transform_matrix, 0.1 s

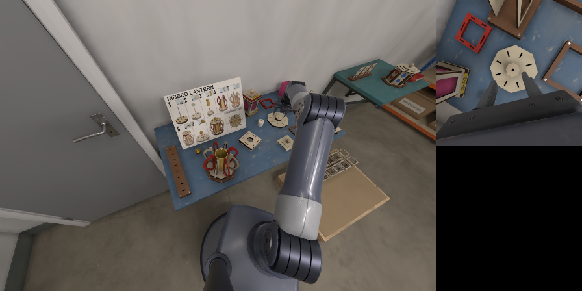R 763 53 88, 32 2 -95, 1 -100 -2, 55. Base. Camera 9 178 717, 52 19 -83, 35 -94 0
matrix: 0.946 0.007 0.325 0.763 0.001 -1.000 0.018 0.053 0.325 -0.017 -0.946 0.088; gripper: 0.055
base: 0.000 0.000 0.000

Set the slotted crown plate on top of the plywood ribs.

matrix: 0.941 0.024 0.337 0.782 0.022 -1.000 0.011 0.045 0.337 -0.003 -0.942 0.070
